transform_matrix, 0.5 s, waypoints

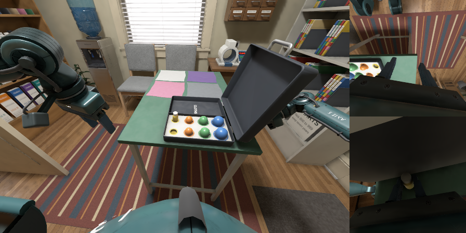R 537 -275 41, 1 78 -63, 100 -1 0, 27. L 344 252 168, 17 -4 -98, 26 97 1, 60. Base. Head 6 40. Camera 114 8 420, 76 7 -65, 10 -100 0
right matrix: 0.011 1.000 0.006 0.537 0.631 -0.012 0.776 -0.275 0.776 -0.005 -0.631 0.041; gripper: 0.027
left matrix: -0.950 0.262 0.172 0.344 0.259 0.965 -0.038 0.252 -0.176 0.009 -0.984 0.168; gripper: 0.060
base: 0.000 0.000 0.000
head: 0.098 0.701

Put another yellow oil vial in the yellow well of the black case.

right matrix: 0.011 1.000 0.006 0.529 0.631 -0.012 0.776 -0.309 0.776 -0.004 -0.631 0.058; gripper: 0.024
left matrix: -0.950 0.262 0.172 0.344 0.259 0.965 -0.038 0.252 -0.176 0.009 -0.984 0.169
